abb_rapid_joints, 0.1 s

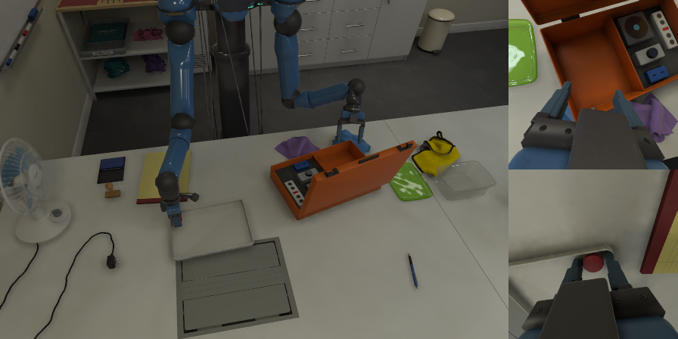R joints 11 30 68 0 -98 75, 602 -319 18, 0 0 -100, -100 -7 0, 46. L joints 54 1 123 34 -108 -55, 397 442 136, 55 -17 -82, -29 -96 0, 80. Torso joints 618. Base. Camera 1444 -143 1182, -67 11 -74, 16 99 0
T_ROB_R: MoveAbsJ [11.2,29.8,67.9,0.1,-97.7,75.0], vmax, fine, tool0;
T_ROB_R: g_MoveTo 46.1;
T_ROB_L: MoveAbsJ [53.5,1.3,123.3,34.5,-108.1,-54.8], vmax, fine, tool0;
T_ROB_L: g_MoveTo 79.9;
Set_torso [617.8];
Set_base [0.0,0.0,0.0];

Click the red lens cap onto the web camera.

T_ROB_R: MoveAbsJ [11.2,29.8,67.8,0.1,-97.6,75.0], vmax, fine, tool0;
T_ROB_R: g_MoveTo 6.0;
Set_base [-0.1,-0.1,0.0];
